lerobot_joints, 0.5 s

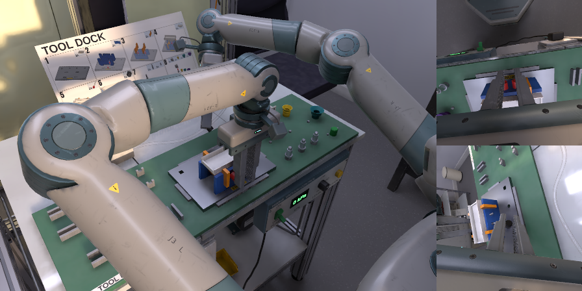R joints 113 9 -119 47 -14 101 -24, 641 -6 954, -52 46 -72, 66 -33 -68, 15. L joints 124 20 -96 113 -59 84 -90, 453 20 925, 0 0 -100, -2 100 0, 22. Torso joints 461. Base. Camera 60 400 1485, 60 -46 -65, -60 -80 2
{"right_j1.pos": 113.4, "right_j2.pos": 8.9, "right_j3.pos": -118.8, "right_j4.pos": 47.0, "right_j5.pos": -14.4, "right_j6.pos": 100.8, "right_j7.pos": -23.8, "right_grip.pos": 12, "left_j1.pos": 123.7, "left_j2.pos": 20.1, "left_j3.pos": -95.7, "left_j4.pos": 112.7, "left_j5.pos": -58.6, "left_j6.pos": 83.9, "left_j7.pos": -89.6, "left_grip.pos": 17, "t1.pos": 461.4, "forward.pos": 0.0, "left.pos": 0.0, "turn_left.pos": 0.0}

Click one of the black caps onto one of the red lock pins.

{"right_j1.pos": 112.4, "right_j2.pos": 6.2, "right_j3.pos": -121.9, "right_j4.pos": 49.2, "right_j5.pos": -6.9, "right_j6.pos": 102.0, "right_j7.pos": -0.1, "right_grip.pos": 0, "left_j1.pos": 123.7, "left_j2.pos": 20.2, "left_j3.pos": -95.7, "left_j4.pos": 112.8, "left_j5.pos": -58.6, "left_j6.pos": 83.9, "left_j7.pos": -89.6, "left_grip.pos": 17, "t1.pos": 461.4, "forward.pos": -0.1, "left.pos": 0.1, "turn_left.pos": 0.0}
